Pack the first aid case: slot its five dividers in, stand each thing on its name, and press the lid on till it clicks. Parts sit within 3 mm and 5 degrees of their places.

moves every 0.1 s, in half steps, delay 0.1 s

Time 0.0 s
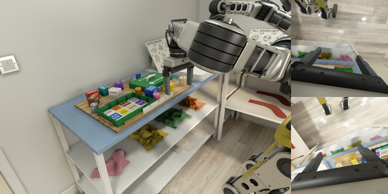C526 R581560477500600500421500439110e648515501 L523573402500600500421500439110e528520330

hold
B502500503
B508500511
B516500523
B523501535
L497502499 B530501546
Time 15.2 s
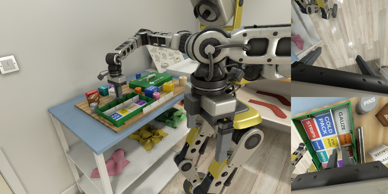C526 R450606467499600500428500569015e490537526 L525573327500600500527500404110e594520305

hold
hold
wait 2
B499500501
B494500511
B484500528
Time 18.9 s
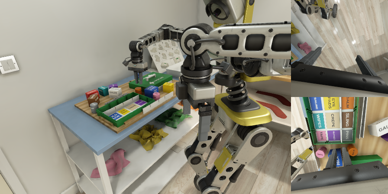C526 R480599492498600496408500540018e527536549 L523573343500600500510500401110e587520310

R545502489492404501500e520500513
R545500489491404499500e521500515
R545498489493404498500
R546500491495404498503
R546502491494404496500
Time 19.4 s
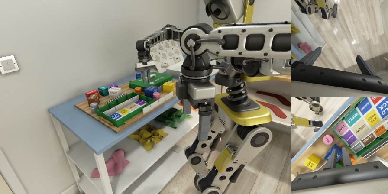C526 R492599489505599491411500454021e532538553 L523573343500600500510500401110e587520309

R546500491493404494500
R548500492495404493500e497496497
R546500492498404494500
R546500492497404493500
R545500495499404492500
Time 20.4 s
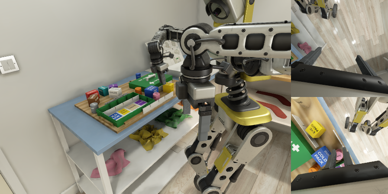C526 R516600486518597514560500420021e524537547 L523573343500600500510500401110e587520309

R514534499501464497500
R506532500
R503524501500496500500
R500512500
hold
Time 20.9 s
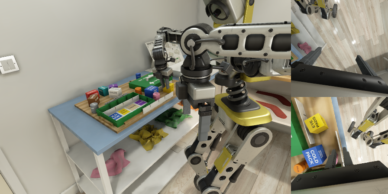C526 R518607486517597517572500431021e522540546 L523573343500600500510500401110e587520310

hold
hold
R498514501
R496530501
R496546501
R496552501
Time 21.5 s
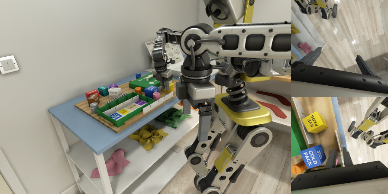C526 R517611486517597517572500431021e521542545 L523573343500600500510500401110e587520310

R498552501
R500546500
R500532500
R500520500e495504493
R500510500e495498493
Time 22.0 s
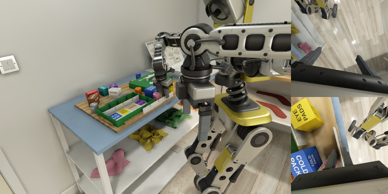C526 R517623486517597517572500431021e520547544 L523573343500600500510500401110e587520309

hold
hold
R500498500500500500479
hold
hold
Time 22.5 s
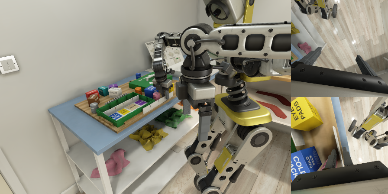C526 R517623486517597517572500431003e520546544 L523573343500600500510500401110e587520310

hold
hold
hold
R500480500
R500458500
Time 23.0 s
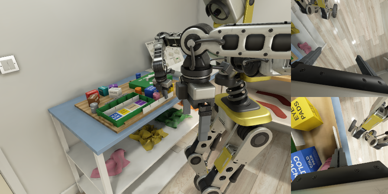C526 R517622486517597517572500431002e520546544 L523573343500600500510500401110e587520310

R500436500
R499422498500502500500
R493420494500514500500
R484428487502528499500
R467448476501552497500e488476485
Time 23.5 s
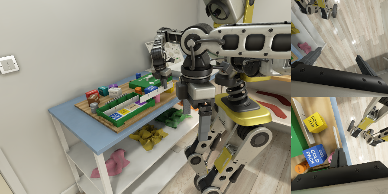C526 R515603485518597516565500424002e522538545 L523573343500600500510500401110e587520310

R452470465499574498500e484482482
R443490458500588500500e482490481
R439498455501592502500
R437500456501592502500
R437502456498594501500
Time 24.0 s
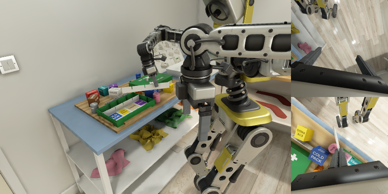C526 R500599474525597499493501400002e517536540 L523573343500600500510500401110e587520310

R435502455498594501500
R435500455501594502500e484494481
R434500457501594502500e482492477
R432500458501594502500e485488478
R432500458500596500500
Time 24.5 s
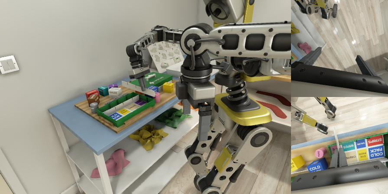C526 R483599462515597481419500441002e512535534 L523573343500600500510500401110e587520309

R432498458500596500500
R433500460501594502500
R433500462501594502500
R431502463501594502500
R434504464500592500500e478482451
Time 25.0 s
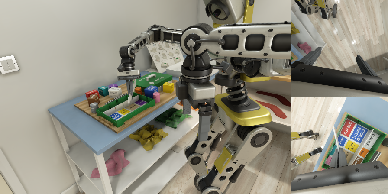C526 R465599452495597477403500524002e506533524 L523573343500600500510500401110e587520310

R440514468500584500500
R449528473501572502500
R470542484501546502500
R489546494
R498538501498504501500
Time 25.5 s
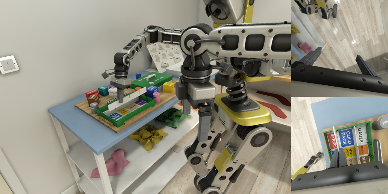C526 R454607446483597483428500569002e501534513 L523573343500600500510500401110e587520310

R501524502
R501512502
hold
hold
hold
R501500497499500503500
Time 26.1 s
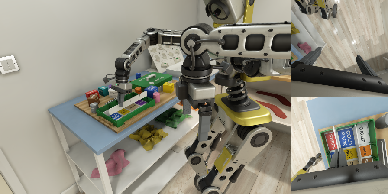C526 R454611446483597482428500570002e501536513 L523573343500600500510500401110e587520309

R501502497495500504500
R500506500
R499510503
R501510502
R503510503
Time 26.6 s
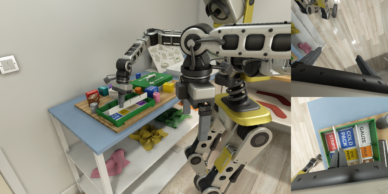C526 R454613446481596480428500569002e502537514 L523573343500600500510500401110e587520310

R503510503
R503514501
R499520498504500499500
R499526498505500496500
R499526498503500497500
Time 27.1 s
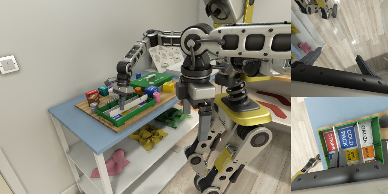C526 R454617446483597482428500569002e501539513 L523573343500600500510500401110e587520309

R500524500
R500524500
R500520500
R500512500
hold
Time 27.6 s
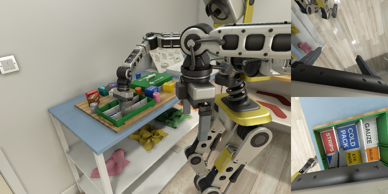C526 R454622446483597482428500569002e500542512 L523573343500600500510500401110e587520310

hold
R500502500500500500513
hold
hold
hold
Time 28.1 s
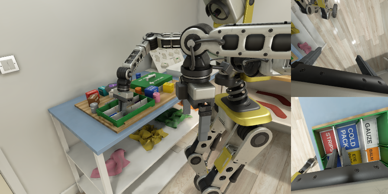C526 R454623446483597482428500569015e500542511 L523573343500600500510500401110e587520310

R500500500
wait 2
R500480500
R500458500
R500436500
R500426504
R496426523503500497500e511458517
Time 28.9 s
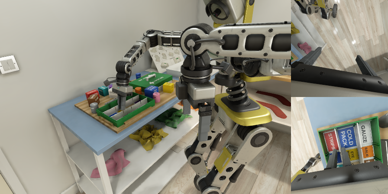C526 R454611446483597482428500569015e501536514 L523573343500600500510500401110e587520310

R493434548505498496500
R490452579508498493500
R489470603509498490500
R487488619511498489500
R485498624511498489500
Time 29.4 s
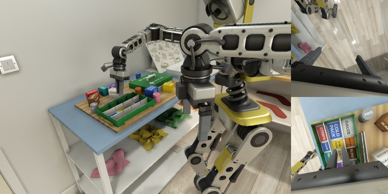C526 R452599468490599489427500568015e507531525 L523573343500600500510500401110e587520309

R485502626511498489500
R487504625511498489500e522500534
R488508617512498491500
R488512601510500492500
R492526568509500494500
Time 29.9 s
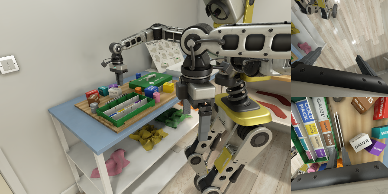C526 R448601500499600498426501567015e512533533 L523573343500600500510500401110e587520309

R495534536
R499532513
R500522504
hold
R499504498
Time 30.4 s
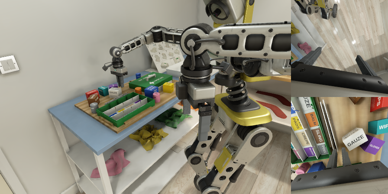C526 R448607505500600500426500567015e512536534 L523573343500600500510500401110e587520309

hold
hold
R506512493500498500495
R513526489
R513538490
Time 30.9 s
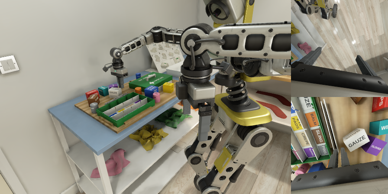C526 R449610503500600500425500566010e512537534 L523573343500600500510500401110e587520310

R507542495
R502536499
R499522498
R499510498
hold
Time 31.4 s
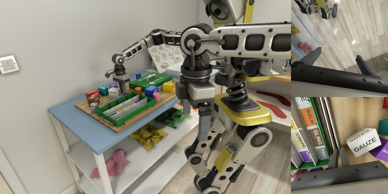C526 R450618502500600500425500566010e511540533 L523573343500600500510500401110e587520310

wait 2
R500508500
R500516500
R500520500
R502520499
R502520499
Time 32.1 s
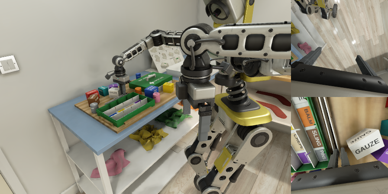C526 R450621502500600500425500566010e511542533 L523573343500600500510500401110e587520310

R500518500
hold
R501504502
hold
R500500500499502498490
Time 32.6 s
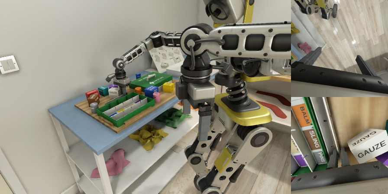C526 R450624502500600500425500566010e510543533 L523573343500600500510500401110e587520309

hold
R500500500500500500500
hold
hold
hold
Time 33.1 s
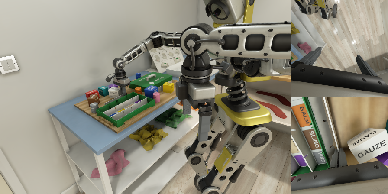C526 R450624502500600500426500567002e510543532 L523573343500600500510500401110e587520309

R500478500
R500454500
R498430501
R499420498500498500500e509460507
R499418487500484500500
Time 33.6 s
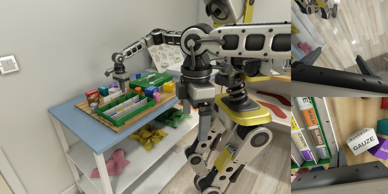C526 R450611502500600500425500566002e512537534 L523573343500600500510500401110e587520310

R499428477502464499500
R498452462502438499500
R497476449499418498500
R497492443499408498500
R495500439500404500500
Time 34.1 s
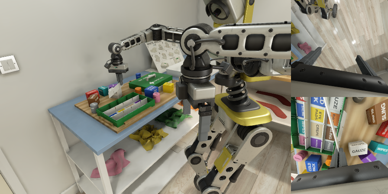C526 R449600492500600500401500513002e509533530 L523573343500600500510500401110e587520309

R497502439500402500500e480500465
R498504441498404501500e480500465
R498512445498410501500
R496524452498422501500
R497540471500450500500
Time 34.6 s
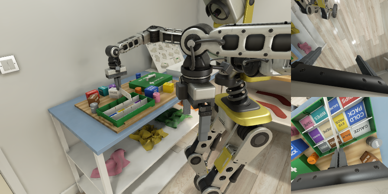C526 R448603477500600500424500436002e504535521 L523573343500600500510500401110e587520310

R499550487500478500500
R501542497500494500500
R500526500
R500512500
hold
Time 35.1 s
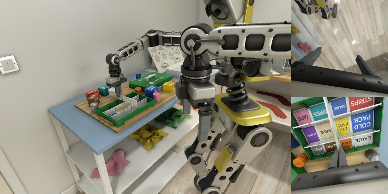C526 R448611475500600500430500428002e503540519 L523573343500600500510500401110e587520310

hold
hold
R500506500496498495500
R499512498493498492500
R499514498
R500512500
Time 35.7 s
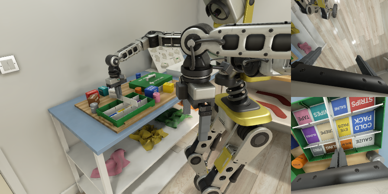C526 R448613475504600497431500428002e503542519 L523573343500600500510500401110e587520310

R498510501
R497510503
R497510503
R498512501
R500514500504500505500
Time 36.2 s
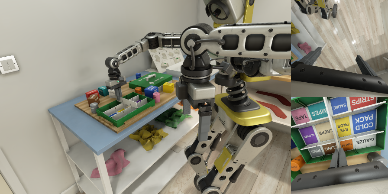C526 R448616475504600497431500428002e503543518 L523573343500600500510500401110e587520309

R502518499507500506500
R502520499504500505500
R502524499
R500524500
R500522500
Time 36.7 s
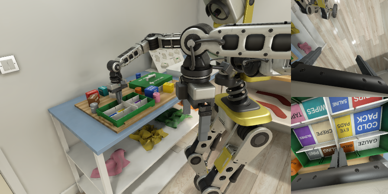C526 R448621475500600500431500428002e502545518 L523573343500600500510500401110e587520310

R500512500
hold
hold
R500502500500500500513
hold
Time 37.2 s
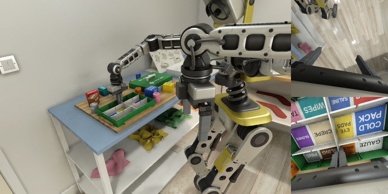C526 R448623475500600500431500428004e502546517 L523573343500600500510500401110e587520310

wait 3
R500500500
hold
hold
R500478500
R501456504
R505444524
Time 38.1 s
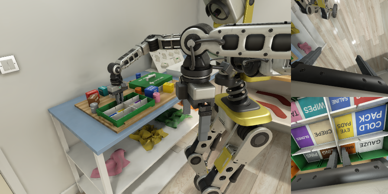C526 R448620475500600500431500428015e503544519 L523573343500600500510500401110e587520310

R514448551
R522464584e535474566
R527482607e548482578
R530500615
R527514607
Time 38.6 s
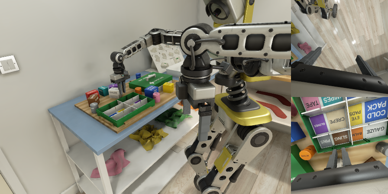C526 R453611495500600500431499428015e513539536 L523573343500600500510500401110e587520310

R520534578
R512554547502500499500
R505560519
R500556506
R500540500
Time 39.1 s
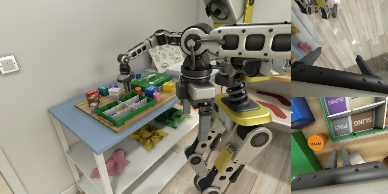C526 R457622510500600500431500428015e517544541 L523573343500600500510500401110e587520310

R499526498
R499512498
hold
hold
R503500497
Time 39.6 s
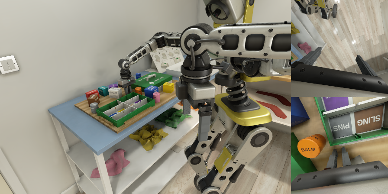C526 R457627509500600500431500428015e516546540 L523573343500600500510500401110e587520310

R504500494
R505500496
R505500496
R505500496
R505500496
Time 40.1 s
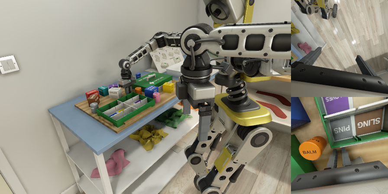C526 R458627508500600500431500428015e517545541 L523573343500600500510500401110e587520310

R505500496
R503500497
R503500497
R503500497
hold
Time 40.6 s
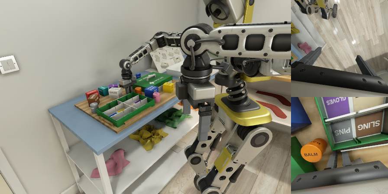C526 R459627507500600500431500428015e517545541 L523573343500600500510500401110e587520310

R501500497
hold
hold
R502500499
hold
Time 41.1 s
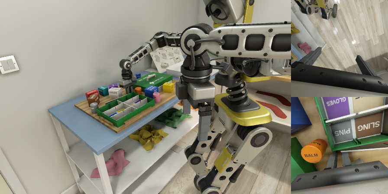C526 R459627507500600500431500428015e517545541 L523573343500600500510500401110e587520310

hold
R498500501
R495496504
R494474507
R493450505
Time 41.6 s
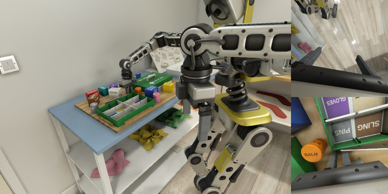C526 R459625508500600500431500428015e517545541 L523573343500600500510500401110e587520310

R496428501e507466506
R497416499500506500500
R492412490500524500500
R484416482500546500500
R474438472500570500500
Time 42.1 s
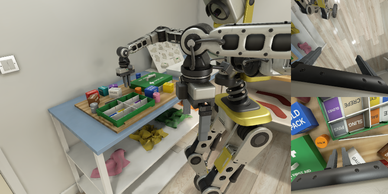C526 R457604506500600500419500441015e518536542 L523573343500600500510500401110e587520310

R469468465500586500500
R466490462500594500500e466488458
R466498462500598500500e467488455
R465500460500600500500
R466502462500598500500
